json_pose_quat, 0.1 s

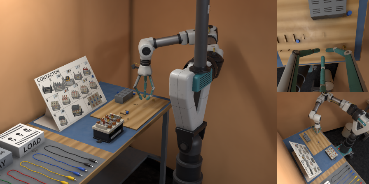R 463 -296 895, 0 0 -100, -50 -87 0, 25, tips 0 -19 200, 16 9 199, -17 10 200. Base. Camera -694 1411 1886, 52 -74 -42, -81 -58 2
{"arm": {"position": [0.463, -0.296, 0.895], "rotation": [0.001, -0.966, 0.257, 0.002], "gripper": 0.025, "thumb": [0.000, -0.019, 0.200], "index": [0.016, 0.009, 0.199], "middle": [-0.017, 0.010, 0.200]}, "base": [0.000, 0.000, 0.000]}

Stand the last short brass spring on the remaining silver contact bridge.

{"arm": {"position": [0.466, -0.371, 0.880], "rotation": [-0.001, -0.947, 0.320, -0.001]}}
